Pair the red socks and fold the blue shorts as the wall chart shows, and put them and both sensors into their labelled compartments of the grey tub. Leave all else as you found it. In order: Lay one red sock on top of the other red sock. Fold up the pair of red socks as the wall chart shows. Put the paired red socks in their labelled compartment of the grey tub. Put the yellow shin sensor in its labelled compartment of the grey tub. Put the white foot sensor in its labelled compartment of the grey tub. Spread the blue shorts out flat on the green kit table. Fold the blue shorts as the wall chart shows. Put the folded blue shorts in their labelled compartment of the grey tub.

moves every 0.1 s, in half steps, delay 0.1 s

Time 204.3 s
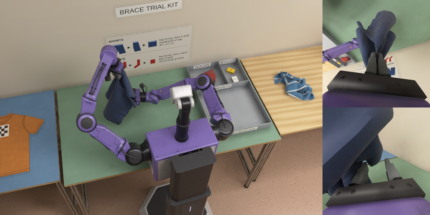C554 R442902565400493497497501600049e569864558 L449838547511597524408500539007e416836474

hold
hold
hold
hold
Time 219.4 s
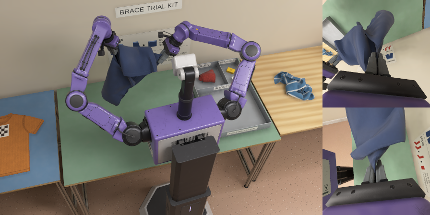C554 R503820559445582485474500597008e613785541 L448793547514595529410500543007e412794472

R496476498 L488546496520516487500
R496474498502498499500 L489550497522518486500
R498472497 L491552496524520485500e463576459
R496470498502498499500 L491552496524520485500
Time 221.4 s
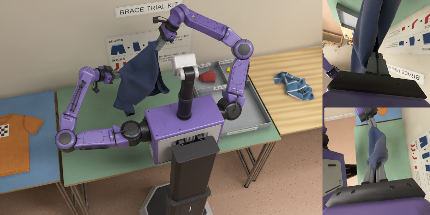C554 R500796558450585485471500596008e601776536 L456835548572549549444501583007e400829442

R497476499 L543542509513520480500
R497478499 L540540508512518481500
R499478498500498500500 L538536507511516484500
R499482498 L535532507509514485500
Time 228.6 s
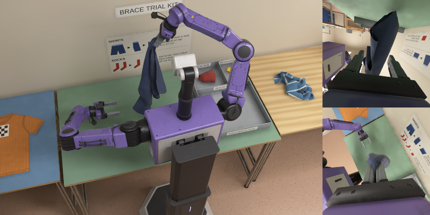C554 R499789557451587504509500600008e599770527 L444894538595514529471500596069e399841452

R500502500499542498500
R502502499500540500500e497494492
R502502499500540500500e497498495
R502500499500536500500e495502503
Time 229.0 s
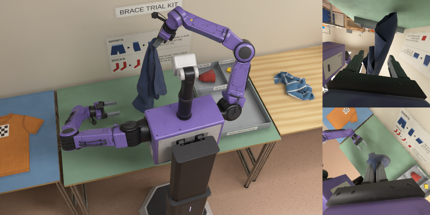C554 R499790557455588514532501595008e599768525 L444894538595514529471500596069e399841452

R503500501499536498500e490502504
R501502502499534498500
R501502502499536498500
R500504500499536498500e486492492
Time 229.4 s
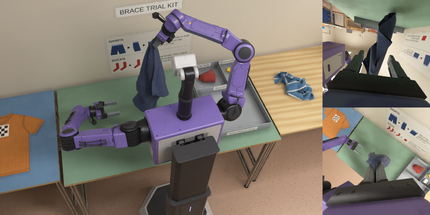C554 R499790557459588523550501586008e598769525 L444894538595514529471500596069e399841452

R502504499499538498500e483494496
R501506497499538498500
R500506500499538498500e480496498
R501506502499538498500e478498499
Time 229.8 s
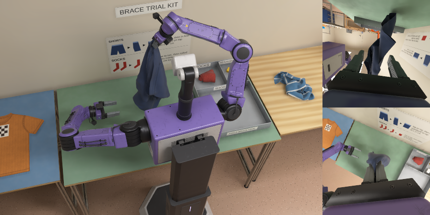C554 R499791557466589530567501574008e596767524 L444894538595514529471500596069e399841452

R500506500499538498500
R502508499499536498500
R501506497499536498500
R501506497499534498500
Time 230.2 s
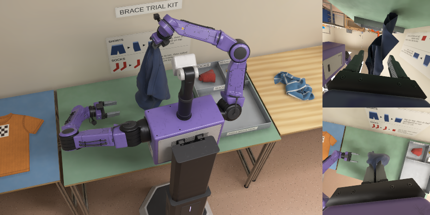C554 R499793558474590535581501558008e592767523 L444894538595514529471500596069e399841452

R502506499499532498500e478496495
R502506499499528498500e480502505
R500506500500526500500
R500506500500522500500
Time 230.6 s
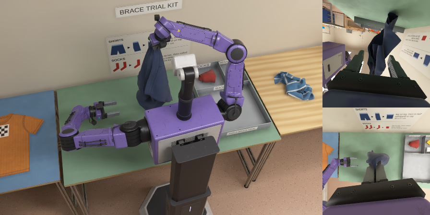C554 R499794557482590539591500542008e589766522 L444894538595514529471500596069e399841452

R500504500500520500500
R501502497500514500500
R501500497500510500500
hold
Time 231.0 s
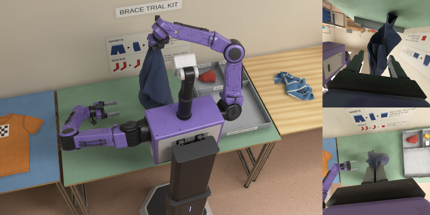C554 R499795558487591540595500531008e586766522 L444894538595514529471500596069e399841452

hold
hold
hold
hold
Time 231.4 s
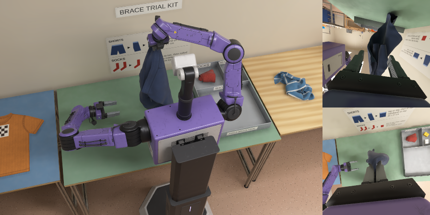C554 R499795557487591540596500529008e586766521 L444894538595514529471500596069e399841452

hold
hold
hold
hold
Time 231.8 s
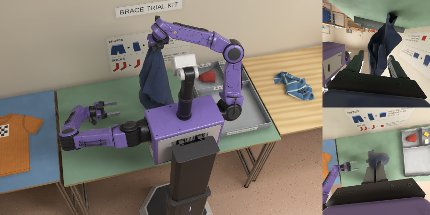C554 R499795557488591540596500529008e586766521 L444894538595514529471500596069e399841452

hold
hold
hold
hold
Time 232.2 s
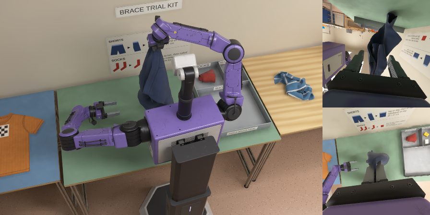C554 R499795557488591540596500529008e586766521 L444894538595514529471500596069e399841452

hold
hold
hold
hold
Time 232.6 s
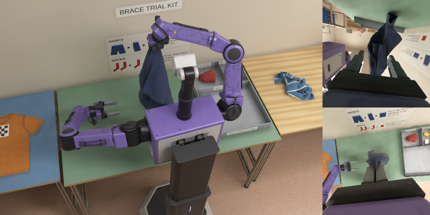C554 R499795557487591540596500529008e586766521 L444894538595514529471500596069e399841452

hold
hold
hold
hold
